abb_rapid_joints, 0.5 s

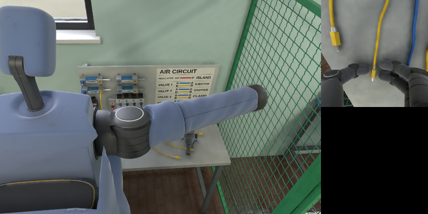R joints 77 69 -123 99 -52 -16 136, 533 -616 3, -4 -12 -99, 96 -30 -1, 21, tips 0 -23 159, 15 21 158, -15 21 160. Torso joints 921. Base. Camera -428 -253 1289, 73 -11 -68, -11 -99 5
MoveAbsJ [77.5,68.7,-122.8,99.1,-52.2,-16.3,135.9], vmax, fine, tool0;
g_MoveTo 21.5;
Set_thumb [0.0,-22.9,158.6];
Set_index [15.2,20.9,158.3];
Set_middle [-15.2,21.2,159.6];
Set_torso [921.2];
Set_base [0.0,0.0,0.0];

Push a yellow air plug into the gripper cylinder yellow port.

MoveAbsJ [77.4,68.7,-122.8,99.1,-52.4,-16.4,136.0], vmax, fine, tool0;
g_MoveTo 6.7;
Set_thumb [0.0,-15.8,158.5];
Set_index [15.2,14.1,159.9];
Set_middle [-15.2,12.3,160.1];
